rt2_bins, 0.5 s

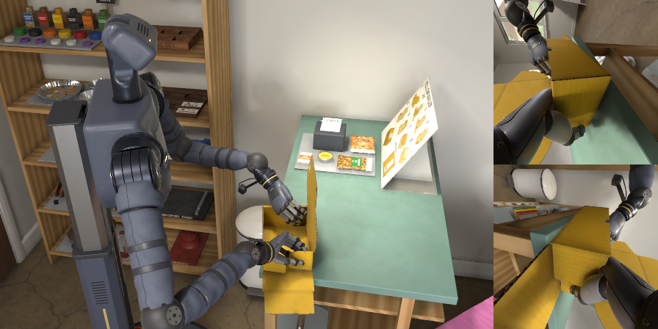R 482 -147 875, 82 -10 -57, 12 99 1, 0, tips 11 39 124, 22 51 126, 4 51 123, -12 50 120, -28 50 110. L 518 51 874, 72 -12 -68, 16 99 0, 19, tips 15 -28 124, 21 -62 125, 4 -62 125, -12 -63 121, -28 -66 109. Base. Camera 208 -1281 1951, 9 84 -54, 99 -12 -2

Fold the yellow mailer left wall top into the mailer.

0 128 128 128 128 128 128 254 128 128 128 128 128 128 128 128 128 128 128 128 128 128 128 119 130 143 128 128 128 179 128 133 128 128 122 128 128 123 128 128 122 128 128 123 128 128 128 128
